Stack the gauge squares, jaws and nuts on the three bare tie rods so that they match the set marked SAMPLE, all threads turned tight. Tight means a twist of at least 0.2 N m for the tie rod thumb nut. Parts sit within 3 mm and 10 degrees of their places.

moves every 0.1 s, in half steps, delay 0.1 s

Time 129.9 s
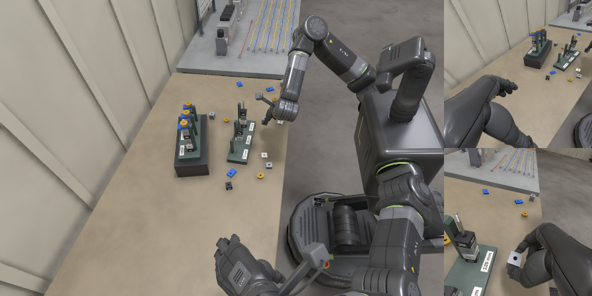C550 R526695449462591517540500592009t515529624i515562626m506544568r490540560l479540554e566622478 L502637290527590533577500436096t515512623i521394624m504394625r487393622l472396602e562643275

R451408520501488502500m500500497r500501497l500500498e533466506
R449414524500488500500e523480508
R444418525500490500500m500500497l500501499e517486503
R444430525501490502500e509492499
R450448523501488502500m500501498r499501499l500501499e502498499
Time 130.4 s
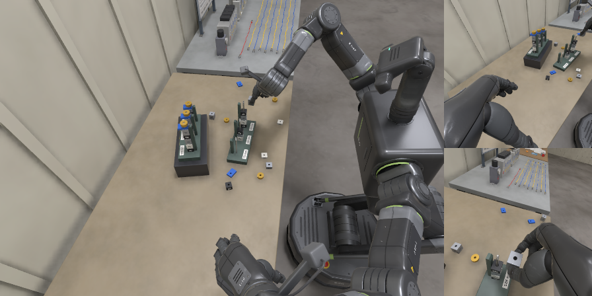C550 R511672455460591513531500595009t515529624i515562626m506544564r490541557l479540552e574613479 L502637290527590533577500436096t515512623i521394624m504394625r487393622l472396602e562643275

R467480516501490502500
R486510508500492503500
R498514504r500502499l500501500
hold
hold
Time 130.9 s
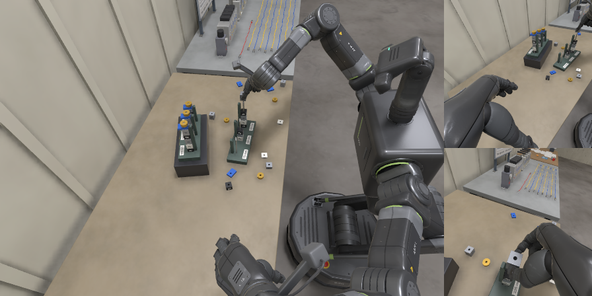C550 R505670457459591510524500597010t515529624i515562626m506545563r490542556l478542551e574614481 L502637290527590533577500436096t515512623i521394624m504394625r487393622l472396602e562643275

R503498500
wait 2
R502504503500498500500
R502512503
R502518503500498500500
R503518500
